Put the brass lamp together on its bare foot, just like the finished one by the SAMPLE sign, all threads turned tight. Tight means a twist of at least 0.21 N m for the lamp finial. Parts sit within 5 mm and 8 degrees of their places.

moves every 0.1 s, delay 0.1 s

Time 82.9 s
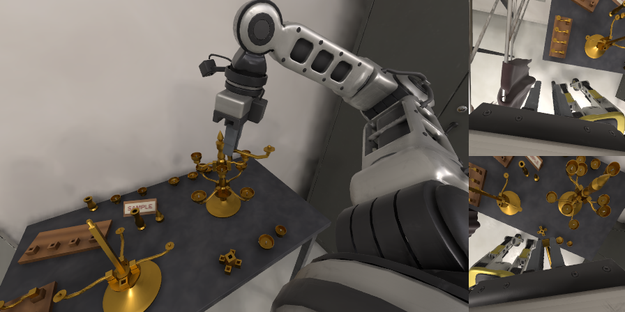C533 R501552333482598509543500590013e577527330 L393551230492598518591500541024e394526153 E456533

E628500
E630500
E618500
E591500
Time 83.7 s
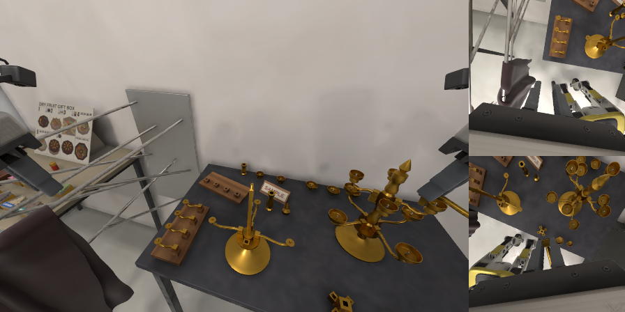C533 R574552301493598519594500533013e626527245 L425551304507598519593500464024e371526250 E501533

hold
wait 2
R487508502500502500500
R473516505501504500500
R465524507501505500500
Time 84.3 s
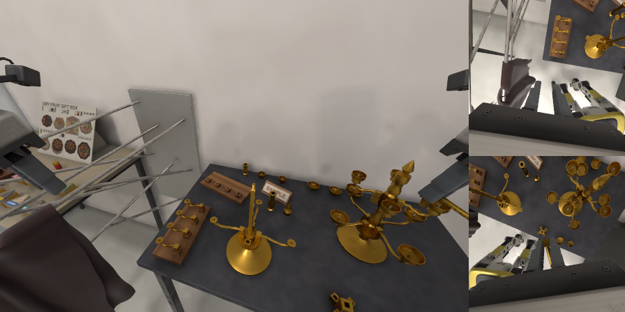C533 R573553301494598519595500531013e626526245 L426551304507598519593500464024e371526250 E501533

R464529507502507501500
R464533507502510501500
R464533507502511501500
R463533507503512500500e480494538
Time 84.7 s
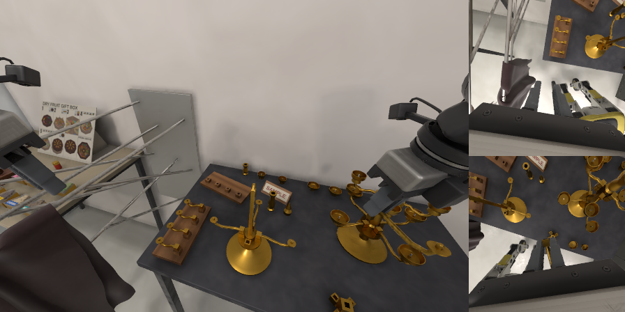C533 R557565304496597522598500520013e622524257 L426551304507598519593500464024e372526250 E501533

R463533508503513500500e475495541
R464532508503513500500e470500543
R464533507503513501500e466504542
R464533507503513500500e462506541
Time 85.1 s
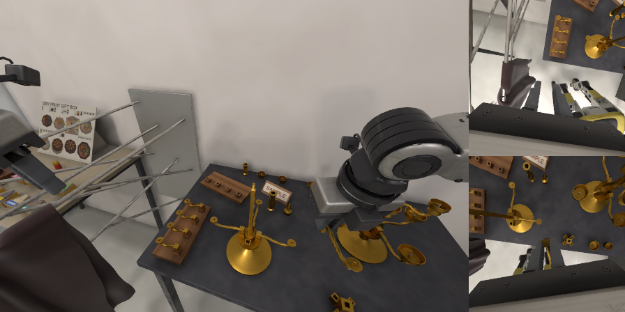C533 R539582307502596527600499499013e607523280 L426551304507598519593500464024e372525250 E501533

R464533508503513500500
R464532509503512500500
R465531510502511500500
R466530512502510500500
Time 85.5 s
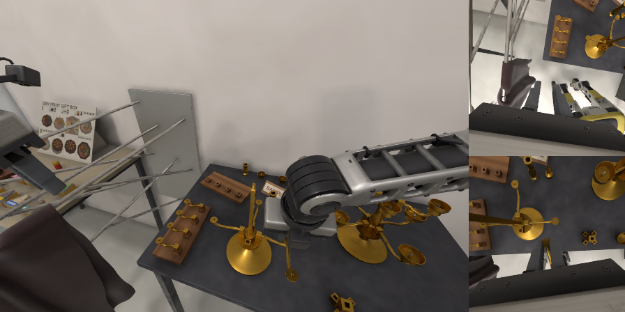C533 R526595310507595530598499482013e592527292 L426551304507598519593500464024e372526250 E501533

R468527515502508500500
R474521518502506500500
R481516520501505500500e475509508
R487513517
